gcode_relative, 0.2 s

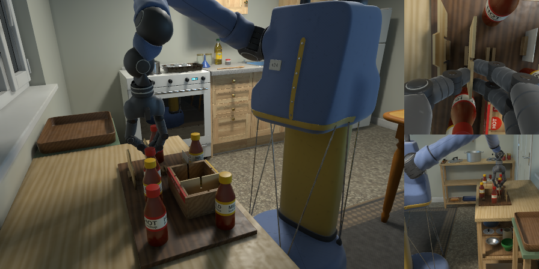R 763 -62 122, -10 -19 -98, -95 31 4, 0, tips 0 -12 176, 15 10 178, -15 9 178. Base. Camera 1108 639 443, -58 -74 -35, -78 63 -3

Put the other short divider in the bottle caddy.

G91 G1 X0.3 Y-0.1 Z43.7
